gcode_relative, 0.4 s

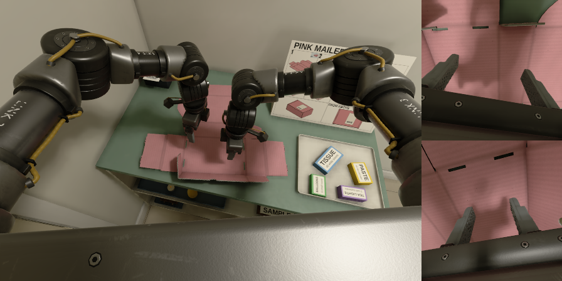R 448 -97 72, 1 5 -100, -99 12 0, 56. L 531 21 99, 1 0 -100, 93 -37 1, 100. Base. Camera 116 -4 728, 49 -3 -87, -6 -100 0

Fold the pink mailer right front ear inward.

T1 G91 G1 X-55.9 Y-5.4 Z29.5 A-1.8 B0.0 C-0.1 S39.9
T2 G91 G1 X-47.7 Y-9.4 Z-38.7 A0.1 B0.2 C11.7 S100.1
